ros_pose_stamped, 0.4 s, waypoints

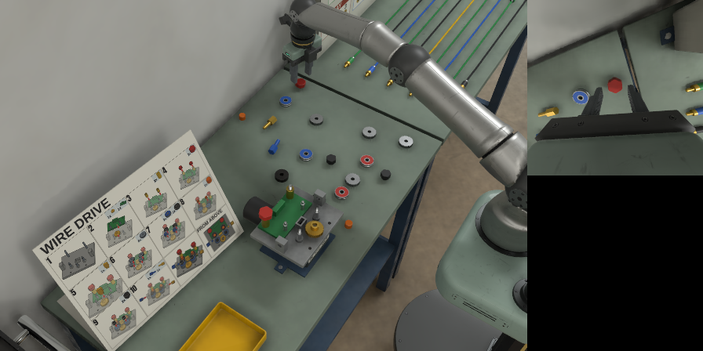R 746 -175 48, -1 0 -100, -26 -97 0, 45. Base. Camera 43 991 1249, 37 -51 -78, -82 -58 -1
pose: {position: {x: 0.7456, y: -0.1747, z: 0.0478}, orientation: {x: -0.991, y: 0.130, z: 0.003, w: 0.001}}
gripper: {position: 0.0454}
base: {forward: 0.0000, left: 0.0000, turn_left: 0.000}

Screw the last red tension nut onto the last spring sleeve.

pose: {position: {x: 0.7464, y: -0.1740, z: 0.0220}, orientation: {x: -0.991, y: 0.131, z: 0.002, w: 0.000}}
base: {forward: 0.0000, left: 0.0002, turn_left: 0.000}
